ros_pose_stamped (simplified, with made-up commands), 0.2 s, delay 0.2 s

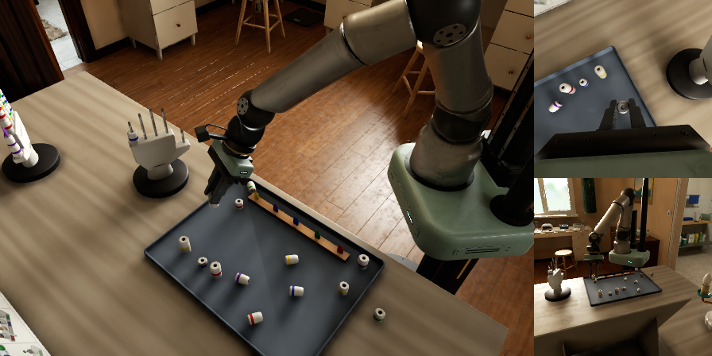R 597 79 89, 46 20 -87, 39 -92 0, 20. Base. Camera 531 684 743, -6 -70 -71, -100 8 1
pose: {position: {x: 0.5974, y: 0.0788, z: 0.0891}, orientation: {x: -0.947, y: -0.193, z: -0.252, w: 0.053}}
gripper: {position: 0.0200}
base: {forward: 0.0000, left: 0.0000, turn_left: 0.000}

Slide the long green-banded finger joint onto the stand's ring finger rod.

pose: {position: {x: 0.6421, y: 0.0371, z: 0.1599}, orientation: {x: -0.947, y: -0.192, z: -0.252, w: 0.053}}
gripper: {position: 0.0002}
base: {forward: -0.0001, left: 0.0001, turn_left: 0.000}
